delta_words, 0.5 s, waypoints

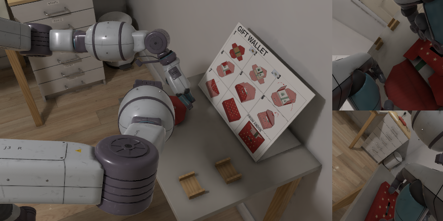R -70 958 876, 23 97 11, -43 0 91, 43, tips 20 15 150, 21 102 152, 9 54 93. L 76 963 944, 32 94 11, -42 4 90, 27, tips 23 -25 133, 25 -91 135, 9 -54 93. Camera 1820, 0 73 68, 100 0 0

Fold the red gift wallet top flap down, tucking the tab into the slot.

R down 5 tipnear 1 open 3t503499500i501504500m500500500 L left 12 up 17 near 5 tipnear 1 tipleft 2 close 1t502499499i500500500m500500500
